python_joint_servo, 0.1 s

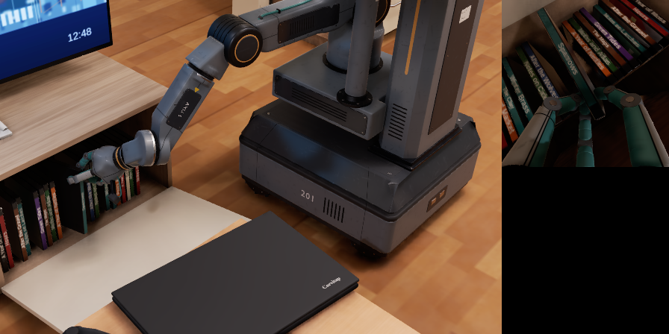R joints -78 85 54 103 -50 -55, 382 695 221, 77 33 -55, 37 48 80, 7, tips 0 -6 146, 19 12 146, -6 3 145. Torso joints 16. Camera -888 1516 1327, 53 -61 -59, -74 -67 3
arm.servo_j([-1.361, 1.491, 0.943, 1.789, -0.873, -0.958])
arm.gripper.move(0.007)
arm.move_thumb(0.000, -0.006, 0.146)
arm.move_index(0.019, 0.012, 0.146)
arm.move_middle(-0.006, 0.003, 0.145)
torso.move(0.016)

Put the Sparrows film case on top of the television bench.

arm.servo_j([-1.447, 1.416, 1.058, 1.838, -0.941, -0.884])
arm.gripper.move(0.018)
arm.move_thumb(0.000, 0.016, 0.131)
arm.move_index(-0.010, -0.006, 0.127)
arm.move_middle(0.020, -0.012, 0.123)
